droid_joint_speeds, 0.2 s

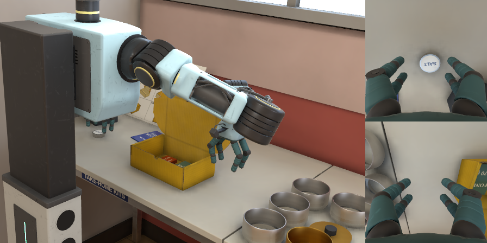R joints 30 70 -48 127 67 -88 -39, 358 -271 915, 0 0 -100, 1 100 0, 58, tips 19 -37 131, 19 37 131, -19 37 131, -19 -37 131. L joints 27 70 -51 99 68 -72 -65, 409 385 827, 0 -1 -100, 1 100 -1, 81, tips 19 48 131, 19 -49 131, -19 -48 131, -19 48 131. Torso joints 760. Base. Camera -744 -1010 1520, 72 60 -35, 66 -75 6

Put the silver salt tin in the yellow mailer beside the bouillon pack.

[0.00, 0.00, 0.00, 0.00, 0.00, 0.00, 0.00, 0.48, 0.000, 0.000, 0.000, 0.000, 0.000, 0.000, 0.000, 0.000, 0.000, 0.000, 0.000, 0.000, -0.01, 0.00, 0.00, -0.03, 0.01, 0.01, -0.03, 0.27, 0.000, 0.000, 0.000, 0.000, 0.000, 0.000, 0.000, 0.000, 0.000, 0.000, 0.000, 0.000, 0.000, 0.000, 0.000, 0.00]
